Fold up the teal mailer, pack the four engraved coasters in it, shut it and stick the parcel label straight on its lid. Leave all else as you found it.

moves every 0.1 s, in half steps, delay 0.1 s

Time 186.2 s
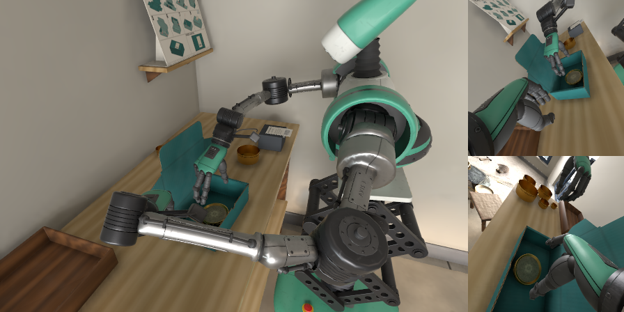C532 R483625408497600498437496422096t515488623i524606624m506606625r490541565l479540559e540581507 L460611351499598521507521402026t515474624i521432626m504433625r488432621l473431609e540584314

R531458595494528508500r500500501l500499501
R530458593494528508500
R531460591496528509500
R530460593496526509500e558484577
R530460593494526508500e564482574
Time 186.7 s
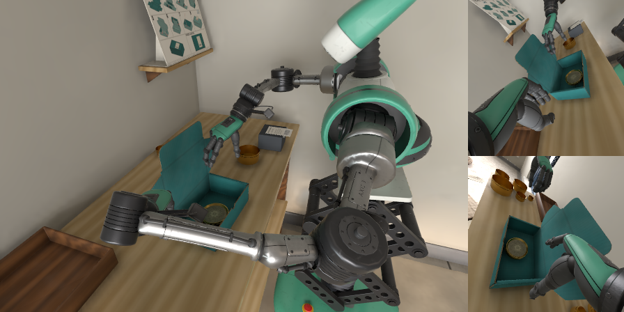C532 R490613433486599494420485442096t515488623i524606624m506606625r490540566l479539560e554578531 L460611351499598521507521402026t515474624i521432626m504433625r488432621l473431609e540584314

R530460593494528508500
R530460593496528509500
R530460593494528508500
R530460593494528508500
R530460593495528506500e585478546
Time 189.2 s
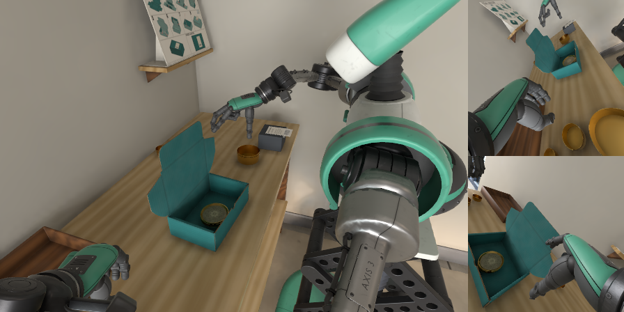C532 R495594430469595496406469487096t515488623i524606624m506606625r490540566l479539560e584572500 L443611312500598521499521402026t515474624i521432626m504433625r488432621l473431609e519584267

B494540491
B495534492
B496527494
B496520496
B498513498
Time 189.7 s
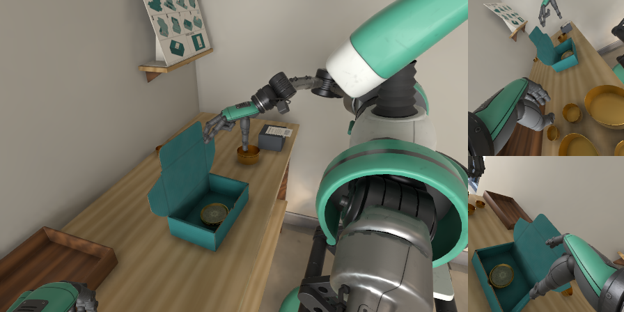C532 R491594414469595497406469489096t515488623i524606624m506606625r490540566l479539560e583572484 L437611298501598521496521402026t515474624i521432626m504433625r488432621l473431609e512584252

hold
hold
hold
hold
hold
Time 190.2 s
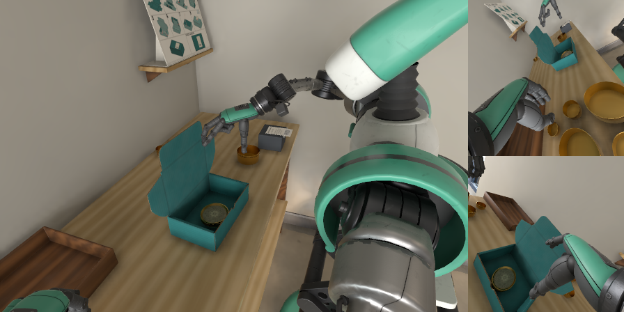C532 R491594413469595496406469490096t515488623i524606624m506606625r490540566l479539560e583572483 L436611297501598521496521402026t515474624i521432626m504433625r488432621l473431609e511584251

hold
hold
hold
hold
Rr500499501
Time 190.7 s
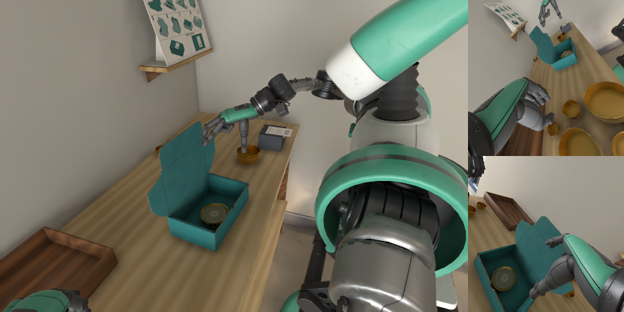C532 R491594413469595496406469490096t515488623i524606624m506606625r490540566l479539560e583572483 L436611296501598521496521402026t515474624i521432626m504433625r488432621l473431609e511584251

Ri499500500m499500500r500499516l501498506
Ri498500500m498500500r498512541l501502528
Ri497500500r497545552l497528546
Ri498500500r497559537l491557537
Rr499552513l492556515
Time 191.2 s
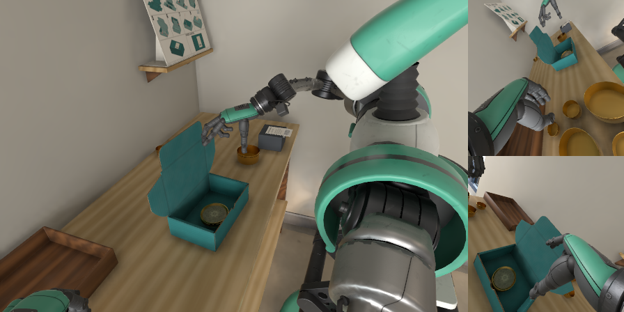C532 R491594413469595496406469490096t515488623i522606624m505606625r488553609l479542591e583572483 L436611296501598521496521402026t515474624i521432626m504433625r488432621l473431609e511584251

Rr501524500l497534498
Rr501512498l501515495
Rr500505499l501508496
Rl500505497e495524497
Re488548492
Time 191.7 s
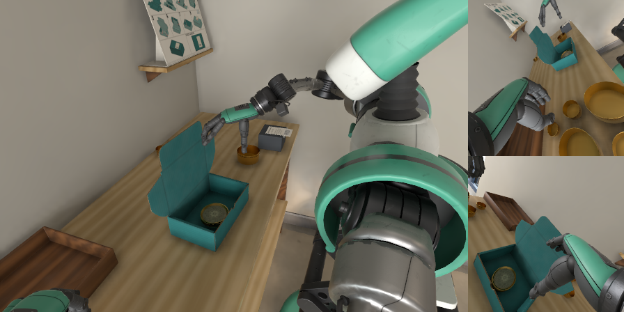C532 R491594413469595496406469490096t515488623i521606624m504606625r488606622l472601604e583572483 L436611296501598521496521402026t515474624i521432626m504433625r488432621l473431609e511584251

Re486558489
Re485560486
R500502500e482564482
Re482566478
Re481566471
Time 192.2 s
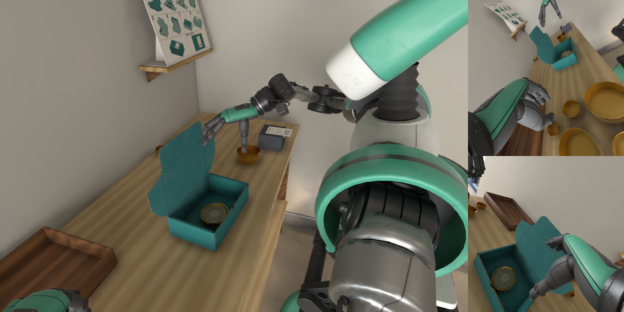C532 R491594413469595496406469490096t515488623i521606624m504606625r487607622l472602604e579588479 L436611296501598521496521402026t515474624i521432626m504433625r488432621l473431609e511584251

R500502500502500501500e479568465
Re478570458
Re476570453
R499502502e478560454
Re485534471
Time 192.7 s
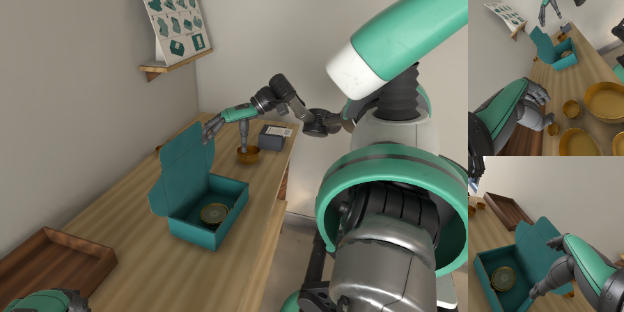C532 R491594413469595496406469489096t515488623i521606624m504606625r487607622l472602604e574607469 L436611296501598521496521402026t515474624i521432626m504433625r488432621l473431609e511584251

hold
hold
hold
R496486503499512506500t500505501i500495501m500495500r500495500l500495503 L500500522504488493500t500505500i500496499m500495500r500496500l500495500
R490470506499526511500t500510501i500490501m500489500r500490500l500491505 L500500547506476483500
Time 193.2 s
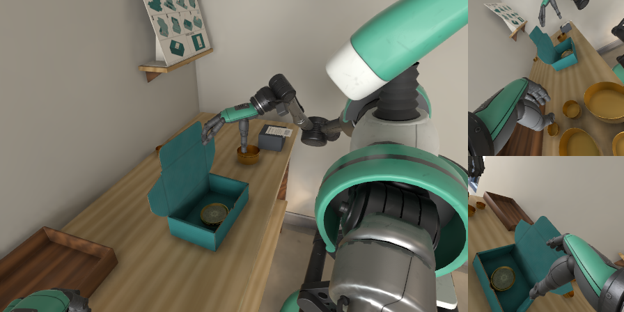C532 R491594413469595497406469491096t515488623i521605624m504606625r487606622l472602604e573611466 L436611297501598521497521402026t515474624i521432626m504433625r488432621l473430609e511584251

R488464507501530512500t500512501i500488501m500488500r500488500l500489505 L500500555507472481500
R485466508501530512500t500513500i500488500m500488500r500489500l500490503 L501500554509472482500
R477466511501530512500t500513500i500489500m500488500r500488500l500490501 L501500554509472482500r500499500
R465468512504530511500t500513500i500489500m500488500r500488500l500488500 L501500554507472481500
R443472517504530511500t500513500i500489500m499488500r500488500l500489500 L501500554508472479500e504498497
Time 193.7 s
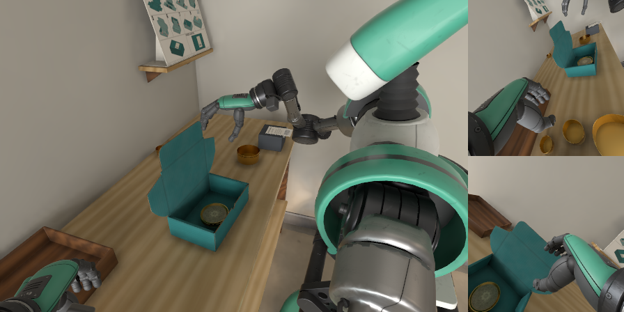C532 R485583416459591507411458516065t515507624i521586626m505587625r487588622l472584609e563607463 L437610312512595529527525407035t515478624i521428625m504428625r488428621l473426609e512587251

R425478521504530511500t500512500i500489500m499488500r500488500l500495500 L499500553510472480500e504496497
R418480522502528510500t499500500i500499500m500499500r500494500l501500500 L499500553509470482500
R421482521502526510500t500504500i500497500m500499500r500494500l500498500 L501500554509470482500
R451490514504518506500t500502500i500496500m500496500r500497500 L502500555507472481500
Rt500504500m500495500 L501500554507472481500
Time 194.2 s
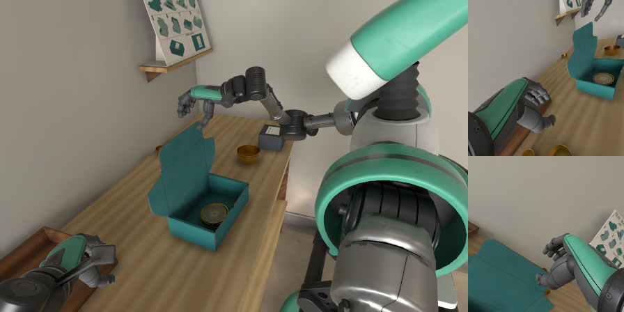C532 R466577422455587521421451537044t515518624i521576626m504578625r487574622l473576609e550600457 L437609327520589541555524420035t515478624i521428625m504428625r488427621l473426609e513586251

Rt500501500i500499500m500499500 L501500552508472484500
R502502501t500506499i500497499m500499499 L503500553508472484500
Rt500502500i500499500m500499500 L502500555509472482500
Rt500502500i500497500 L501500554507470481500
Rt500498500i500501500 L501502552507470481500
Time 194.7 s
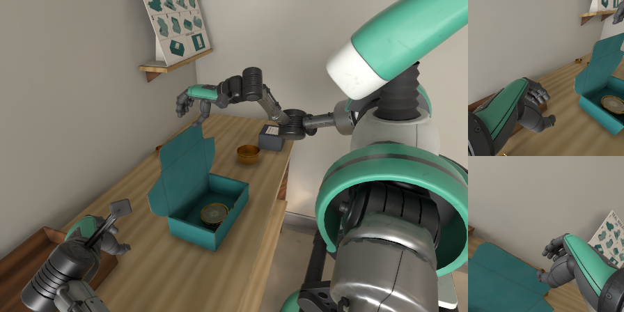C532 R465577422455586523422450538034t515523624i521571625m504573625r487573622l472574609e549599456 L437609342523582552577517439035t515478624i521428625m504428625r488427621l473426609e511584251

Rt500499500m500499500 L501502552507470481500
L501500554507472481500
L501500554509472482500
L503502553509470482500
L503502548507472481500
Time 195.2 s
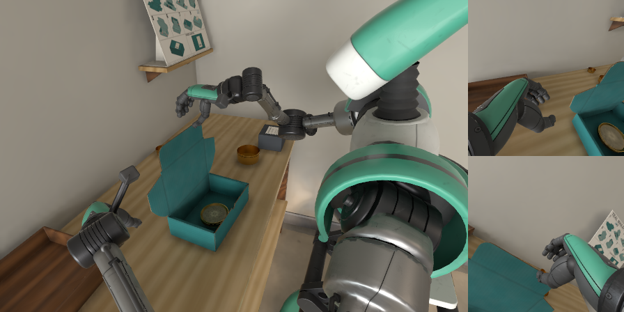C532 R465577422455586523422450538035t515522624i521572625m504572625r487573622l472574609e549599456 L438608357521574564593505463035t515478624i521428625m504428625r488427621l473426609e507587255

L502500532505482489500
L501500512
hold
hold
hold
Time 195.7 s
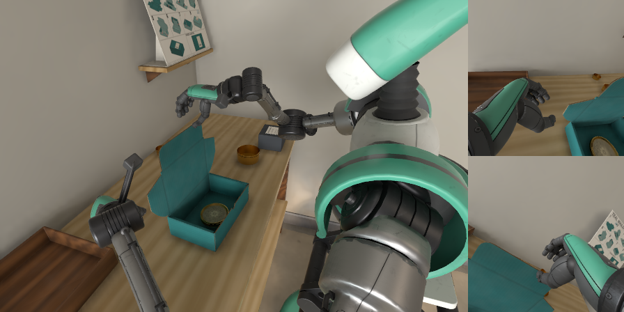C532 R465577422455586523422450538035t515522624i521572625m504572625r487573622l472574609e549599456 L438608363519571568596500473035t515478624i521428625m504428625r488427621l473426609e505590258

hold
R496526503t500504500i500496500m500495500r500495500l500495500
R494548504
R495556502t500504500i500496500m500495500r500495500l500495500
R499548502t500504500i500496500m500495500r500494500l500495500
R500532500i500496500m500495500r500495500l500495500
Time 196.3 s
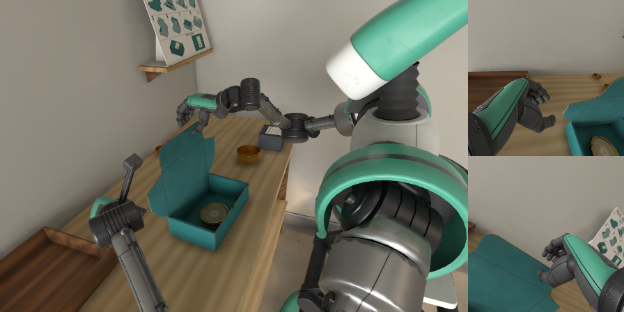C532 R464585422455586523422450538027t515525624i521568625m504567625r487568622l472570609e552604456 L438608363519571568596500473035t515478624i521428625m504428625r488427621l473426609e505590258

R501514498t500503500i500496500m500495500r500494500l500494500
R506504496t500504500i500496500m500495500r500494500l500494500e500496504
R511502496t500504500i500496500m500495500r500494500l501494500e500496504
R512502495t500504500i500496500m500495500r500494500l501494500e499498502
R512502495t500504500i500496500m500495500r500494500l500494500
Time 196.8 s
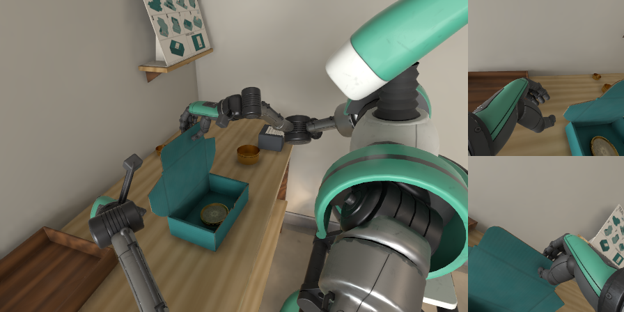C532 R465589422455586523422450538015t515531624i521562625m504559625r487558622l472561609e554605457 L438608363519571568596500473035t515478624i521428625m504428625r488427621l473426609e505590258

R509502495499502502500t500504500i500496500m500495500r500494500l500494500
R509504495500502504500t500499500i500495500m500494500l500500499
R512508495502500505500i500495500
R513510495505500509500i500495500
R518514491509500518500i500495500
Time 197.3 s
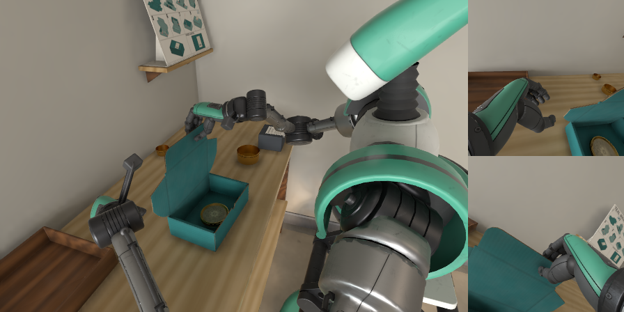C532 R468589421453585523424447538006t515532624i521555625m504551626r487552622l472557609e555606458 L438608363519571568596500473035t515478624i521428625m504428625r488427621l473426609e505590258

R527520486513502524500t501511497i500496498m500497498r500498499
R532524484515502529500t502522493i499492496m501494497r501496498
R532530484516500532500t503529489i499489494m501493496r501495498l501499500
R529536485517500533500t503525489m501492495r501494497l501498500e546516516
R526542488516500532500t503523490i500489495m500490495
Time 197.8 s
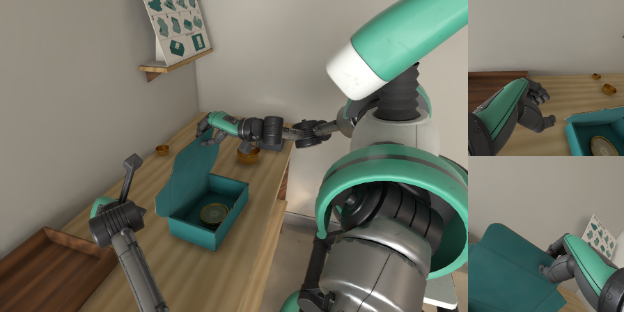C532 R474592417435568532439427530000t515537623i520551624m504550625r487552622l472559609e565612461 L438607363519571568596500473035t515478624i521428625m504428625r488427621l473426609e505590258

R518548491516502532500r501492496l501497499
R512554495516502532500t503522491m501490496r501494497l500498499
R505560498515502529500t503521491m503490495
R502564501513502528500
R497560501514500527500e512510497
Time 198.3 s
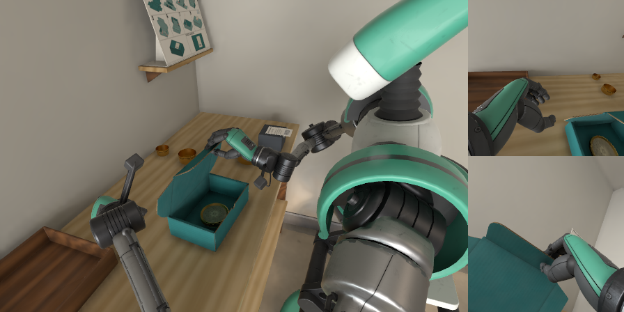C532 R481600414416536542468407516000t515540623i522552625m504553627r487553622l473557608e576617462 L438607362519571568596500473035t515478624i521428625m504428625r488427621l473426609e505590258

R495554502513500524500t503523490r501496498e504506495
R491552505508500520500e500508491
R488554505506500514500e498510490
R488546507502500505500
hold
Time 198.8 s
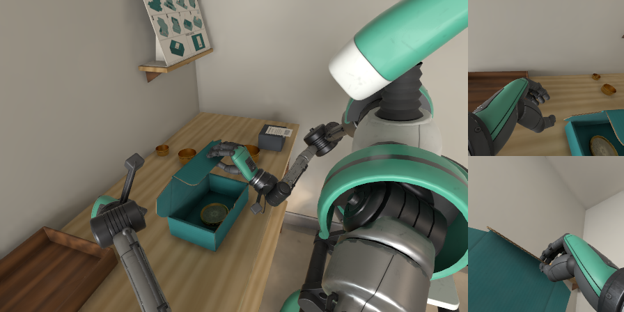C532 R481606414411510544491400505001t516541623i523556626m505558628r487555623l473557608e577618461 L439607362519571568596501473035t515478624i521428625m504428625r488427621l473426609e505590258

R488532505
hold
R491528505495500488500t501515493i498487495m500487495r501494498
R494518504493500483500t500505498i499495498m500495498r500498499
R497504501488498474500t500499500i500501500m501500500r500501500
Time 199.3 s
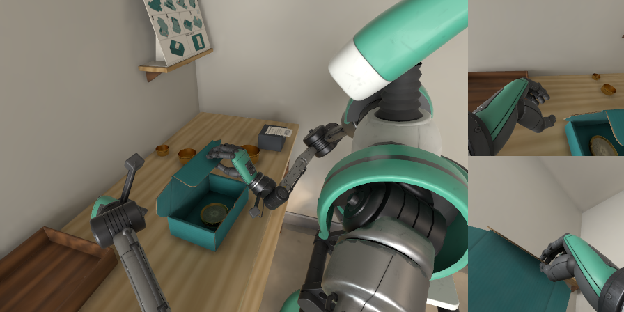C532 R481607414411507545494400504002t516541622i523557626m505559628r486557623l473557608e576619461 L439607362519571568596501473035t515478624i521428625m504428625r488427621l473426609e505590258

R497488501483498467500t500499500m500501500l500502500
R497472501482500464500t500498500i500500499m500501499r500501499l500503500
R498466499482500464500t500498500i500500499m500501499r500501499l500503500
R498466499482500464500t500494501i500505500m500505499r500504499l500506500e481488502
R496466503483500467500t499487501i500510499m500510498r501509499l500510501e475486501
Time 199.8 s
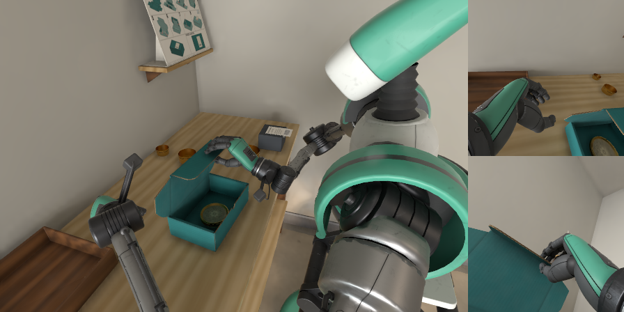C532 R481602414417536542468407516008t516539622i523561626m505562628r486560623l473560608e577618462 L438608363519571568596500473035t515478624i521428625m504428625r488427621l473426609e505590258

R497468505484500468500t499484502i499513499m500510498r501514498l500511501e471486499
R502472510483498467500t499489501i498508499r502513498l500509500
R507476517483498467500i499502500m499502499r501506499
R514480527484500468500t500498500r500499500
R520484536484500468500i500499500l500501500
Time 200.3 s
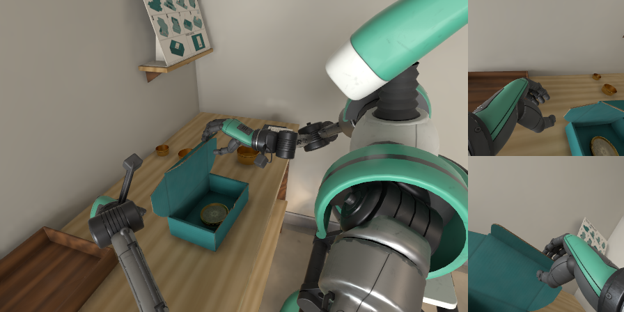C532 R482595416433566533441425529035t515523624i521573625m504573626r488576621l473573609e570614462 L438608363519571568596500473035t515478624i521428625m504428625r488427621l473426609e505590258

R526488548484500465500
R527490560483500467500
R518492569476498475500
R508496575471496482500e544486528
R503500577468496484500
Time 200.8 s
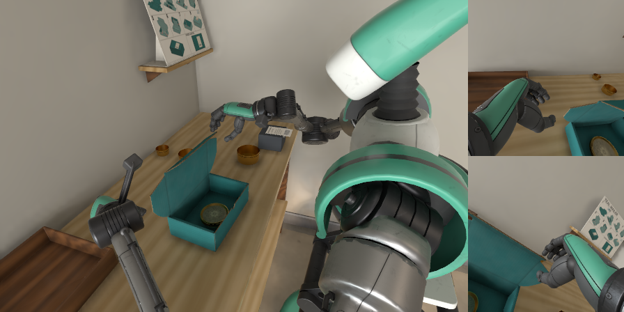C532 R488592432456589516421454541035t515522624i521572625m504573625r487573621l473574609e577610468 L438608363519571568596500473035t515478624i521428625m504428625r488427621l473426609e505590258

R501502576467496486500
R500508573468496489500
R498514568467496490500
R499522557467500495500
R499526548465502503500
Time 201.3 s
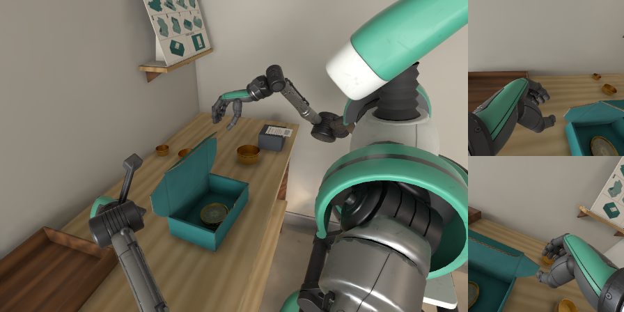C532 R488593449467594489416476548035t515522624i521572625m504573625r487573621l473574609e585609471 L438608363519571568596500473035t515478624i521428625m504428625r488427621l473426609e505590258

R499530544463504507500
R500534542465504508500
R499538539466504506500
R497540538464504505500
R496540540465504508500
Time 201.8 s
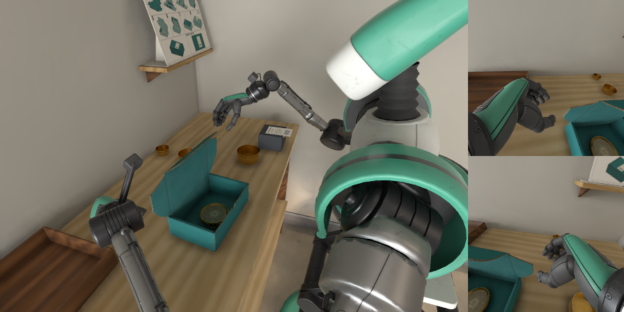C532 R488602461462582457418492556035t515522624i521572625m504573625r487573621l473574609e595618466 L438608363519571568596500473035t515478624i521428625m504428625r488427621l473426609e505590258

R498538537468504507500
R498526521480504504500
R499510506493502501500
hold
hold
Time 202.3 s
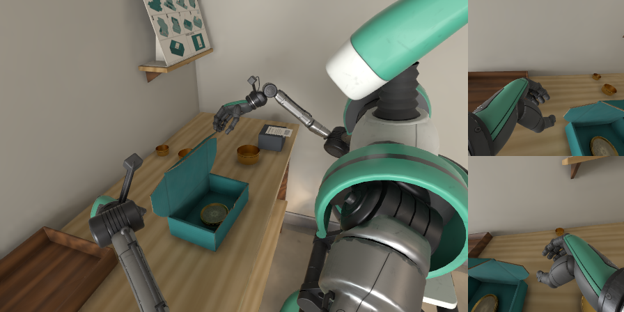C532 R487608466458571443419500559035t515522624i521572625m504573625r487573621l473574609e597621462 L438608363519571568596500473035t515478624i521428625m504428625r488427621l473426609e505590258

hold
hold
R491516469500504500500t500505500i500496500m500495500r500496500l500495500 L519518534500496500500t500495500i500503500m500505500r500505500l500505500
R481530438500508500500 L538532563500494500500
R474532434500506500500i500496500m500495500r500496500l500495500 L538530568500494500500i500504500m500505500r500505500l500505500
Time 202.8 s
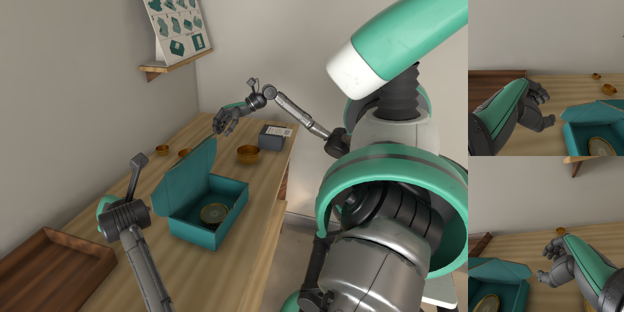C532 R486610462457571444421500561031t515524624i521570625m504570625r487571621l473572609e597622462 L441610368518571568597500474031t515476624i521430625m504430625r488430621l473428609e504592259

R475524446500506500500t500504500i500496500m500495500r500496500l500495500 L529520554500494500500t500497500i500503500m500505500r500505500l500505500
R481516457500506500500t500504500i500496500m500495500r500496500l500495500 L522514542500492500500t500497500i500503500m500505500r500505500l500505500
R487508467500508500500t500504500i500496500m500495500r500496500l500495500 L518510531500492500500t500497500i500503500m500505500r500505500l500505500
R494504481500510500500t500504500i500496500m500495500r500496500l500495500 L512504517500490500500t500496500i500503500m500505500r500505500l500505500
R499502493500514500500t500504500i500496500m500495500r500496500l500496500 L505504504500486500500t500496500i500503500m500505500r500505500l500505500
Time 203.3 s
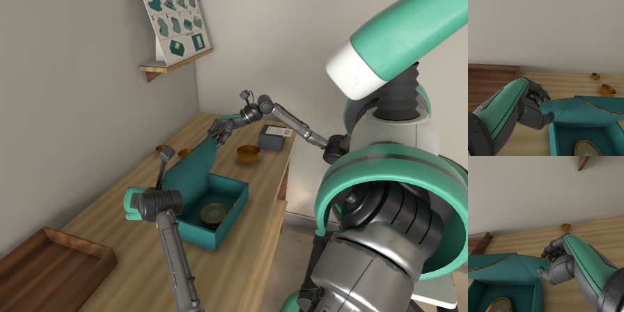C532 R480614450453571448426500567016t515531624i521563625m504561625r487564621l473563609e594627456 L447614380513571570598500482018t515471624i521435625m504439625r488438622l472437609e502601267

R501504498500516500500t500504500i500495500m500495500r500496500l500496500 L502504501500484500500t500496500i500503500m500505500r500505500l500505500
R501504498500516500500t500504500i500495500m500495500r500496500l500496500 L503502499500484500500t500496500i500503500m500505500r500502500l500505500e498504504
R503502499500514500500t500504500i500495500m500495500r500496500l500496500 L503502499500486500500t500496500i500504500m500505500r500499500l500505500
R503500499500512500500t500504500i500495500m500495500r500496500l500495500 L502502501500488500500t500496500m500505500l500505500
R502502496500510500500t499500500i500495500m500500499r500495500l500495500 L504502502500490500500t500501500i500504500m500504500
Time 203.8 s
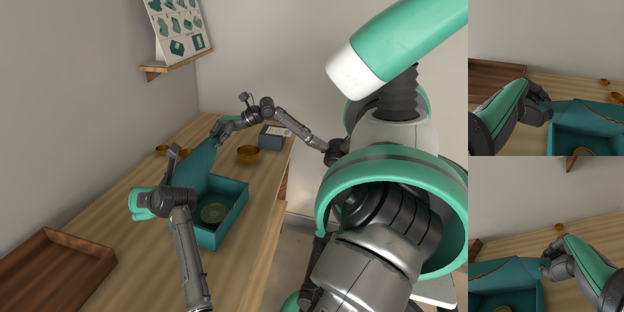C532 R480614450446571455436500577005t515536625i521556625m504555626r487558621l473557609e594629453 L447614380503571571600500496007t515466624i521440625m504446626r487440622l472445609e502603268

R503504495500510500500i500495500r500495500 L506502501500490500500i500504501m500500499
R504504491500512500500t501508498i500498499m501496499r501499500l500496500 L510504503500488500500i500504500m500500499
R504504487498516499500t502520493i499493496m501492498r501496499 L513504504500484500500i500505500
R507504481498516499500t504530487i499489494m501490496r501495498 L521504503500484500500t500498500i500503500l500502500
R510504476500514500500t504530485i499488494m500489494r501493497 L525504503500486500500t501487496i499506497m500504498r500502499
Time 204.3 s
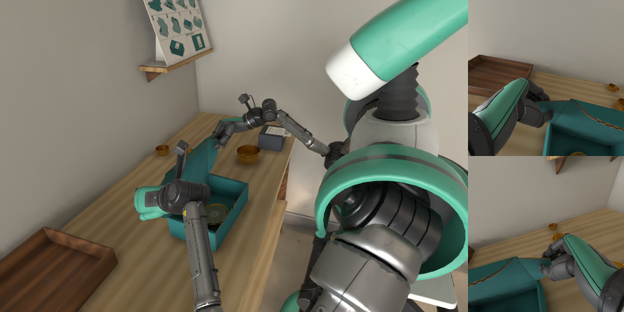C532 R481614447441571462446500584000t515538624i521550624m504555626r487557622l473551609e593631450 L450614381494570571600500508006t515467624i521446626m504445626r487439622l472447609e502607270

R512506475500516500500t504529486m500488494l500499500 L527504504498484499500t502477491i499510495m500507497r500504499
R513504473498518499500t504528487 L528504507500482500500t504473488i499512494m501509495r501505498
R510504471498520499500r501495498 L527504509500480500500t505476489i499512494m501512494r501506498
R508506470497522501500i498487494r500497499 L530504512500478500500i499513494l501501500
R505506471497524501500 L528504516501476498500t505478490
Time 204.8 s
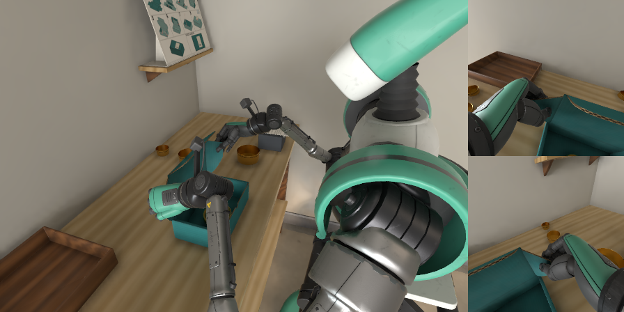C532 R484614442435571472460499592000t516540624i522552624m503552625r488552620l473550609e592633446 L455614381483571568597501524000t513460622i519449624m504445625r488440622l472449609e503611274

R502506472498524499500t502527487i497484492m502493496e473506478 L527506518501476498500
R496506471498524499500 L523506520501476498500t506478490i502514493l501499500
R496506471500520500500t499527487i496485494m501495498 L523506522501478498500
R496504476500510500500 L517506520501488498500
Lt506478489i503514494m502511495r500504499
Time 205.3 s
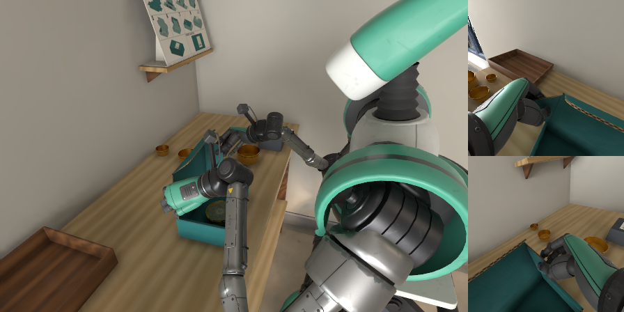C532 R485614438430571488483499598000t520540624i525556626m504550624r488552620l473550609e587636439 L460614383468571563589500545000t512458622i517447624m503444626r488440621l471451608e502618287

Rt496526487i495482492 L505506513
hold
R495506491t497519491i499486494m501495497 Lt504484493i501511496m500509496r500503499l500499501
R497506492498492499500t501506498i505494498m501496498 L504504511500506500500t501494498i500504499m499503499r500501499l499500500
R497506492498486499500t502498500i505500500m500498499r500501500l500501500 L504506511500510500500t500501500i499500500m499500500r500500499e495492491
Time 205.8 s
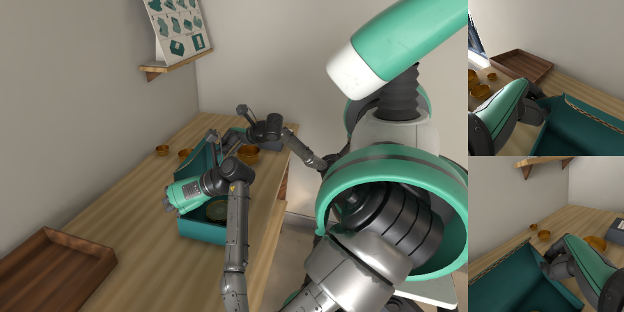C532 R485614437430571489483499599000t518542623i519557626m504553625r488552620l473550609e586636438 L460614384468571563589500546000t513457621i519446625m504444626r487440622l472451609e501619289

R495504493498482499500t501497500i502500500m500499499r500502500l500502500 L502506510501516498500t500502500i499499499m500499499r500499500l499498500
R495502496497478501500t499498500i502500499m500501499r500503500l500503500 L501506507501520498500t500503500i499500499m501499499r500498500l500497500
R498502499497474501500t499498500i501500499m500502500r500503500l500503500 L499504502501524498500t500503500i499499499m501499499r500498500l501497500
R500502500500472500500t498495500i501502499m500508500r500506501l500506500 L501502498500528500500t501507501i500495500m500494500r501496500l501493500
R510502498502470501500t497488501i500508499m500513501r500511501l500516500 L506500492500530500500t502514502i501488501m500489499r501493499l502478500
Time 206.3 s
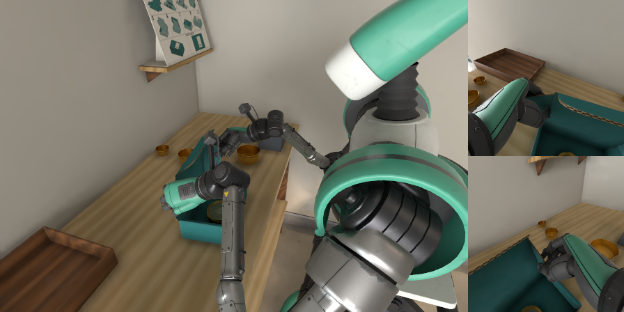C532 R484615436434571476466500594005t520537624i523562626m504554624r488555620l473554609e589635441 L460615385479571567595500530004t512461621i518444624m505440626r487435622l471449608e502616283

R520502496500468500500t497487501i500511499m500514501r500513501l499513500 L511502487500532500500t502513502i502488501m500488499r501492499l503477500
R516500494500468500500t497491501i499508499m500510501r500510501l500509500e533486532 L512502490500532500500i502492501m500494500r500492499l504480499
R505500494500468500500t498496500i498505499l500507500 L508500497500532500500t501504501i502497500l505485499
R501502494500468500500i497501499 L505502503500532500500t501502501r500502499l505487499e499464466
R501502494500472500500t499499500i498499500r500501500 L505502503500530500500m499503500r500505500l505489499
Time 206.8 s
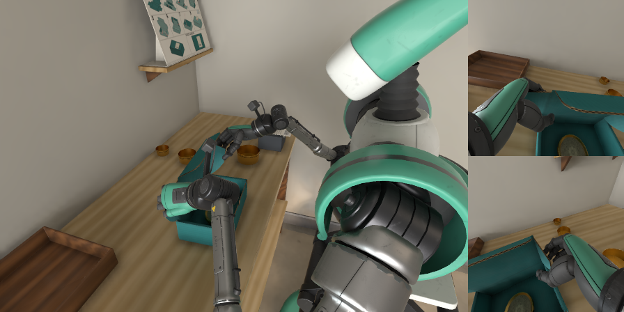C532 R487615434444571458440500580033t516524625i521575625m504570626r488570622l473570609e597632448 L464615384500571571600499501031t514475624i520431625m504427626r488419621l472428608e504609271

R502502492500476500500i499497500 L507500504500524500500m499504499l504491499
R502502492500480500500i500496501 L510502507502520501500r499507500
R501502489499482502500i500495501 L512502508501518503500m500505498r499509500l504493499
R502504487499484502500i501494500 L513504506502516501500m500506498r499511499l504494499
R503504490500490500500i501494500 L512504508502512501500r500513499
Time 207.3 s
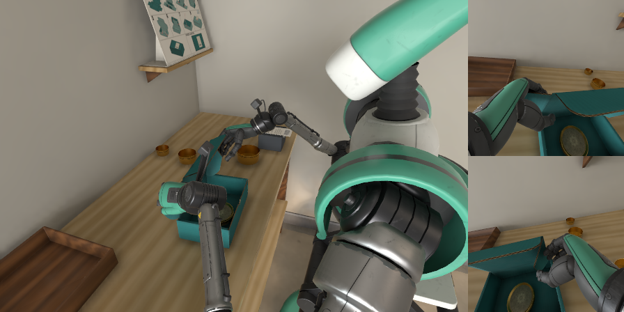C532 R488615432454571446424500565033t515523625i518572625m504570626r488570622l473573609e600630452 L466614384514571569598500480032t515476624i521431625m504427626r487419622l471425609e504602265

R502504496500492500500 L505506503500510500500m500506498r500514499l505495500
R503504517503484499500i501498500 L492508489498518499500m500507498r501516499
R505506540505474498500i502500500 L476510473496526500500r501516498
R510506558507472499500 L463510457496528505500m500506498r500517497
R513504564510474503500i501502500 L456508445496526509500
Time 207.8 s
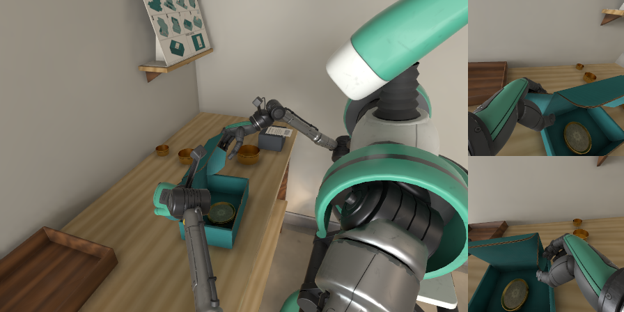C532 R490615437463573442415499553031t515523625i520568625m504570626r488570622l473573609e601627456 L464615381523572565594501465030t515476624i521431625m504431625r488424622l473430609e504598262

R519500571512484503500 L449504435495518511500r500514497
R517496575512494503500 L447502436497508512500l503488499
R485492562511498510500i500501500 L439496470500502513500m501501500r500513497l502487499
R454490544509500513500 L435490506504500515500l502486499
R461494525506502510500 L456494517503500512500m500499501l503485499
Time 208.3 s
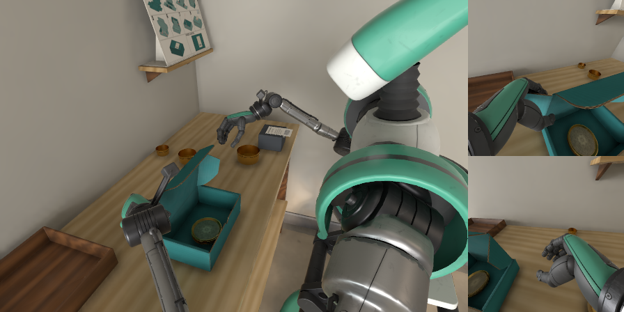C532 R490614455464576446411489543032t515523625i521570625m504570626r488570622l473573609e605621462 L449614369522576561589510456028t515476624i521431625m504434624r488428622l472432609e506588256

R485500508 L483500507m500497501l502485500
L501500498501500503500r500510497l502484500
Ll503483499
Lm500499500l503483499
Ll502483499
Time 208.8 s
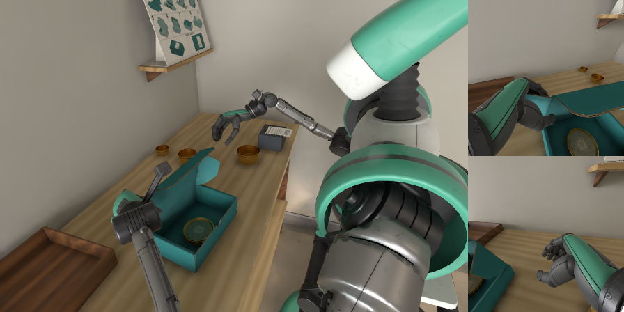C532 R486613457462576447411486544032t515523625i521570625m504570626r488570622l473573609e601621462 L445613371520576562589513456030t515476624i521431625m504431625r488428622l471431609e504592259

Lr499510497l501483499
L500502500
R501502498 Ll502482498
hold
Lr501511497l502482498
Ll502482498
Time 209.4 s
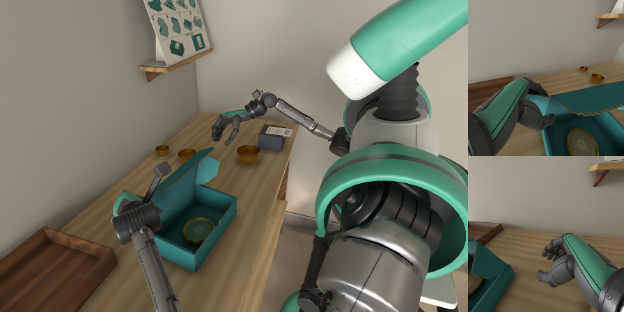C532 R486614457462576447411486544032t515523625i521570625m504570626r488570622l473573609e601621462 L445614371520576562589513456030t515476624i521431625m504431625r486427622l471430609e504592259

hold
R500502500 Ll501482498
Li500489501m500491501r500488501l516496498
Li500487501m500490501r501487501
Li500487501m500490501r501487501
